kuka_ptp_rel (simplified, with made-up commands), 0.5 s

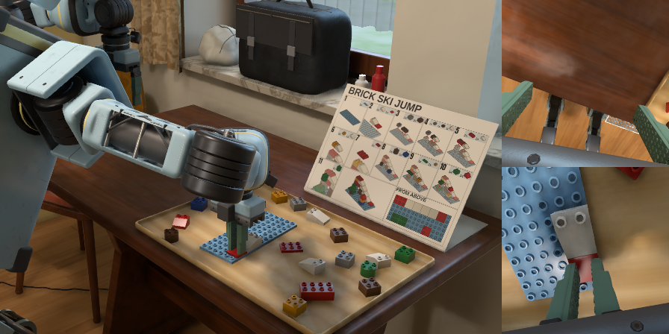R joints -36 86 41 128 74 -73 42, 324 -429 30, 0 0 -100, -6 -100 0, 15. L joints 129 20 -85 106 102 -95 87, 431 32 245, 0 0 -100, 0 -100 0, 110. Torso joints 382. Base. Camera -591 -1144 711, 74 55 -39, 60 -80 2

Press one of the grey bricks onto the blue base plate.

R: PTP_REL {A1 5.58, A2 0.25, A3 3.63, A4 -15.00, A5 8.92, A6 -4.73, A7 -21.20}
R: GRIP(43.7)
L: PTP_REL {A1 -0.02, A2 0.06, A3 0.00, A4 0.06, A5 -0.01, A6 0.02, A7 0.00}
